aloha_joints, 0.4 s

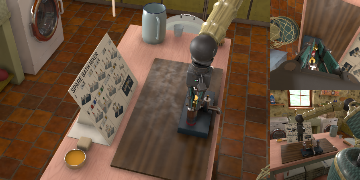R joints 141 15 54 102 -42 -68 -14, 645 69 1069, 0 1 -100, 97 -25 0, 14. Torso joints 516. Base. Camera 796 1008 1925, 6 -75 -65, -100 -7 0
[2.468, 0.254, 0.943, 1.786, -0.727, -1.189, -0.248, 0.12, 0.516, 0.000, 0.000, 0.000]

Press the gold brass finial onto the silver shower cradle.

[2.550, 0.401, 0.900, 1.848, -0.735, -1.266, -0.308, 0.00, 0.515, 0.000, 0.000, 0.000]
